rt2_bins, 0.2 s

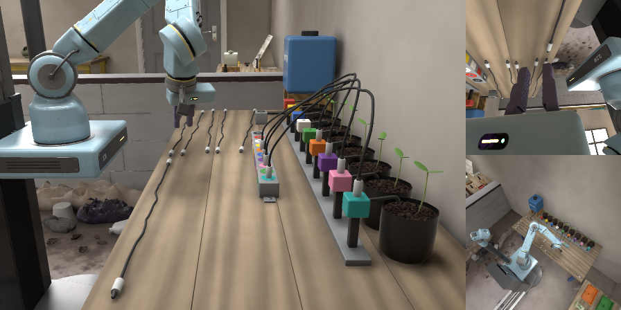R 402 -155 134, -12 29 -95, -92 -39 0, 19. Base. Camera 529 -1087 359, 0 95 -31, 100 0 -1

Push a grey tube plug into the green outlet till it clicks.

0 110 152 107 143 134 94 186 128 128 128
